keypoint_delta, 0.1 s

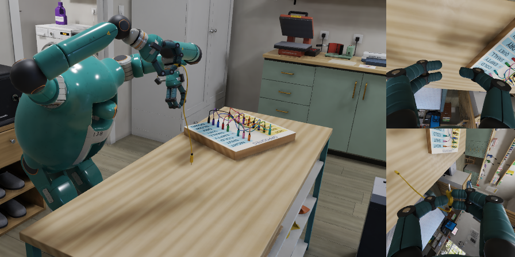R -37 267 1291, 76 53 38, 34 -82 46, 5, tips 0 -13 130, 12 10 131, -12 10 131. L -28 480 1503, 23 97 -9, 39 -1 92, 29, tips 0 24 130, 12 -22 131, -12 -22 131. Base. Camera 705, 2 35 94, 100 -6 0

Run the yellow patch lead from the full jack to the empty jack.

R507500522502495503499503498t500516489i500487492m500487492 L500500500502500504499500496t500499500i500500500m500500500 B500500500
